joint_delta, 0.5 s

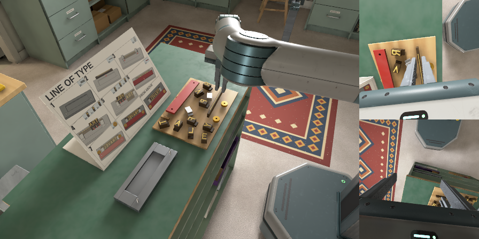R joints 121 42 -104 133 -68 80 -95, 425 -176 1095, 0 0 -100, 0 100 0, 128. L joints 97 13 -110 91 97 -71 161, 609 2 908, 0 0 -100, -100 8 0, 16. Torso joints 716. Camera 450 789 1604, 27 -62 -74, -93 -37 -3

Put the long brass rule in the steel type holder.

R498500499501498499501500 L483495486489488517493500 T502
